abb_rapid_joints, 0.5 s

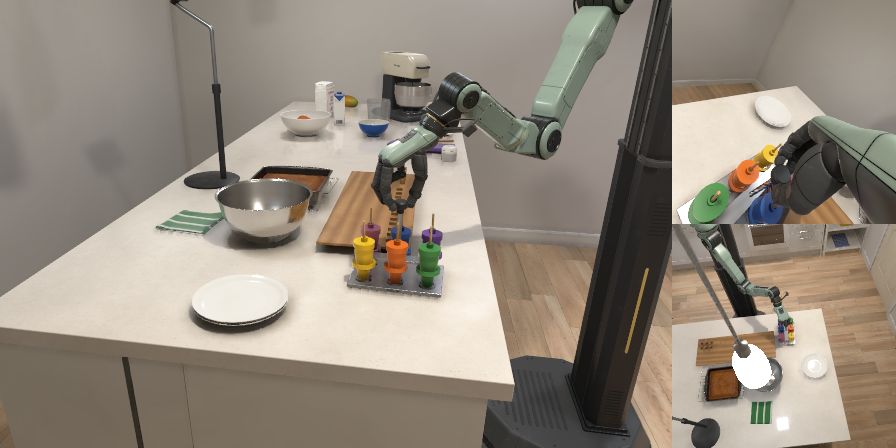R joints -47 26 94 -17 -87 25, 547 449 191, 0 1 -100, 95 32 0, 23, tips 16 34 149, 31 77 150, 8 76 150, -14 51 68. Torso joints 823. Base. Camera 496 1556 588, 16 -91 -38, -98 -17 0
MoveAbsJ [-47.5,26.4,94.0,-16.5,-87.0,25.0], vmax, fine, tool0;
g_MoveTo 23.3;
Set_thumb [16.0,33.9,148.5];
Set_index [31.0,76.9,150.1];
Set_middle [8.0,75.8,149.6];
Set_ring [-13.7,51.1,67.7];
Set_torso [823.4];
Set_base [0.0,0.0,0.0];

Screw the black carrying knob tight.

MoveAbsJ [-54.5,36.6,76.0,-37.5,-103.0,69.8], vmax, fine, tool0;
g_MoveTo 6.9;
Set_thumb [24.9,45.0,146.4];
Set_index [30.1,72.8,149.1];
Set_middle [7.4,71.3,148.0];
Set_ring [-13.7,52.1,67.7];
